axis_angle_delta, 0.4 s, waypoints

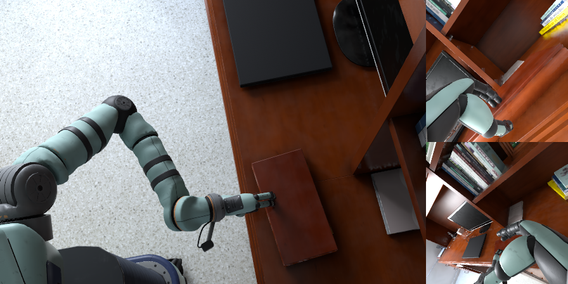R 425 -116 377, -18 98 -9, 92 13 -37, 81, tips 13 -10 103, 18 89 104, 3 90 105. L 541 178 34, 52 5 -85, -85 -9 -52, 35, tips 13 -18 105, 17 -65 106, 4 -67 105. Camera 511 -66 1229, -5 34 -94, 98 -16 -11

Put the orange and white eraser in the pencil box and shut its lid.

right position: 0.3 0.0 -0.1; rotation: -0.77 0.62 -0.15 0.1
left position: 0.2 0.2 -0.3; rotation: -0.15 0.99 -0.04 1.5; gripper: 1.8; thumb: 0.0 0.2 0.0; index: 0.1 0.6 -0.1; middle: 0.0 1.1 -0.1
